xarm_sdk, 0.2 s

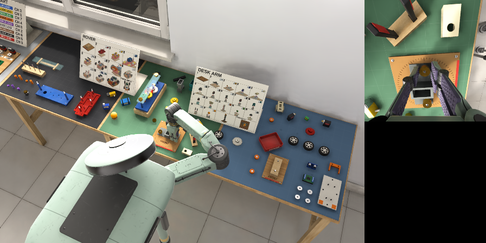R 636 43 34, 0 0 -100, -100 7 0, 28. Base. Camera -279 -469 1669, 51 26 -82, 41 -91 -3
arm.set_servo_cartesian([636.2, 43.4, 34.3, -179.8, 0.2, -93.9])
arm.set_gripper_position(197)
base.move(0.0, 0.0, 0.0)

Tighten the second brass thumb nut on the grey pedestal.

arm.set_servo_cartesian([636.6, 43.1, 34.3, -179.9, 0.2, -93.6])
arm.set_gripper_position(266)
base.move(0.1, 0.0, 0.0)
